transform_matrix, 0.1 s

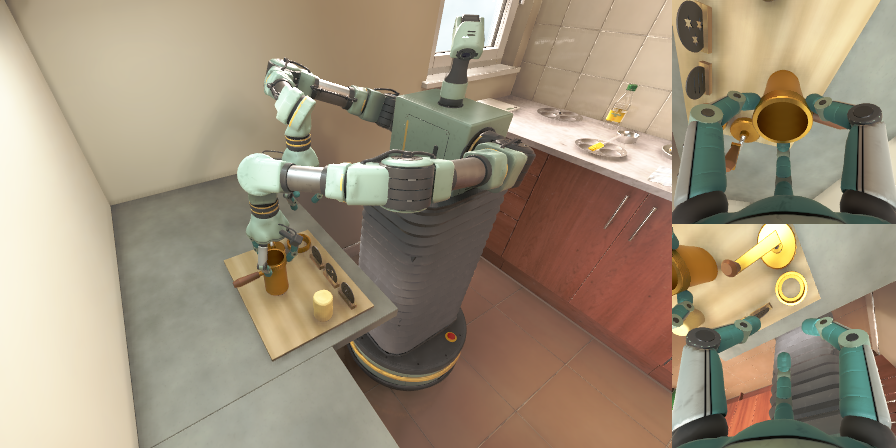R 457 -73 194, -1 0 -100, -86 -50 1, 52, tips 0 -38 147, 27 16 147, -27 16 147. L 599 37 122, 0 0 -100, 65 76 0, 58, tips 0 36 145, 32 -19 146, -32 -20 146. Base. Camera 770 580 668, -43 -66 -61, -85 53 2
right matrix: 0.504 -0.864 -0.009 0.457 -0.864 -0.504 0.001 -0.073 -0.005 0.007 -1.000 0.194; gripper: 0.052; thumb: 0.000 -0.038 0.147; index: 0.027 0.016 0.147; middle: -0.027 0.016 0.147
left matrix: -0.761 0.649 -0.002 0.599 0.649 0.761 -0.001 0.037 0.001 -0.002 -1.000 0.122; gripper: 0.058; thumb: 0.000 0.036 0.145; index: 0.032 -0.019 0.146; middle: -0.032 -0.020 0.146
base: 0.000 0.000 0.000

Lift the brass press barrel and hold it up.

right matrix: 0.868 -0.496 -0.007 0.457 -0.496 -0.868 0.006 -0.043 -0.009 -0.002 -1.000 0.180; gripper: 0.036; thumb: 0.000 -0.026 0.147; index: 0.022 0.013 0.147; middle: -0.022 0.013 0.147
left matrix: -0.887 0.461 -0.002 0.603 0.461 0.887 0.000 0.102 0.002 -0.001 -1.000 0.138; gripper: 0.043; thumb: 0.000 0.004 0.131; index: -0.008 0.005 0.121; middle: 0.009 0.005 0.121
